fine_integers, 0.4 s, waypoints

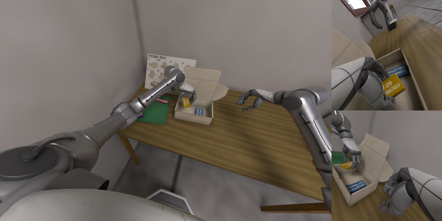R 675 -262 1002, 4 31 -95, 88 44 17, 26, tips 15 29 134, 25 71 136, 6 72 136, -11 73 131. L 706 47 921, 0 0 -100, -32 95 0, 48, tips 13 -17 134, 25 -81 135, 7 -81 136, -12 -81 131. Base. Head 17 47. Camera 133 21 1441, 65 20 -74, 29 -96 0
67536,-26201,100200,-15420,-25534,-4279,2595,1510,2940,13392,2485,7149,13552,629,7160,13556,-1132,7256,13142,70646,4703,92112,5162,-30956,-70,4775,1307,-1714,13426,2474,-8104,13533,676,-8114,13556,-1173,-8063,13144,0,0,0,2950,8258

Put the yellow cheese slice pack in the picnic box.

67504,-26161,100236,-15414,-25533,-4290,2663,1530,3009,13326,2488,7242,13549,676,7225,13503,-1134,7251,13145,70937,3746,86112,5128,-30997,17,3363,1307,-3614,13126,2394,-7134,13354,666,-7562,13443,-1158,-7825,13151,94,42,-2,2937,8257
